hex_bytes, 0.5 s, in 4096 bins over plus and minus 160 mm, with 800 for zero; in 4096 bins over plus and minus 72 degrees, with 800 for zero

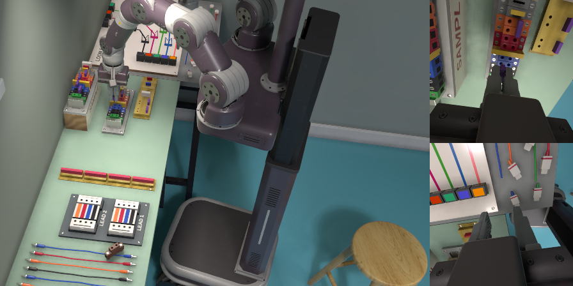R 22 1256 1709, 0 100 0, 100 0 -6, 37. L -207 1273 1410, 0 100 0, 100 0 -7, 7. Base. Camera 1378, 8 72 69, 99 -11 0

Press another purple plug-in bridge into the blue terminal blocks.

7FF8057FF8008008009AC8017FC875800800800EE6800800800
